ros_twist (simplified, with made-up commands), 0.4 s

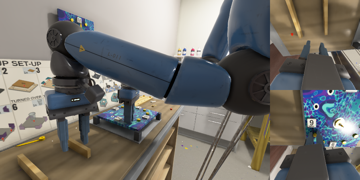R 393 71 921, 1 0 -100, 22 -98 0, 13. L 396 303 949, 0 0 -100, -32 -95 0, 34. Base. Camera 141 466 1136, 49 -85 -21, -86 -51 5

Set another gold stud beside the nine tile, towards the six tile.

right_twist: {linear: {x: 0.000, y: 0.000, z: 0.025}, angular: {x: 0.00, y: 0.01, z: 0.00}}
right_gripper: {position: 0.029}
left_twist: {linear: {x: 0.000, y: 0.000, z: 0.000}, angular: {x: 0.00, y: 0.00, z: 0.00}}
left_gripper: {position: 0.034}
cmd_vel: {linear: {x: 0.000, y: 0.000}, angular: {z: 0.000}}
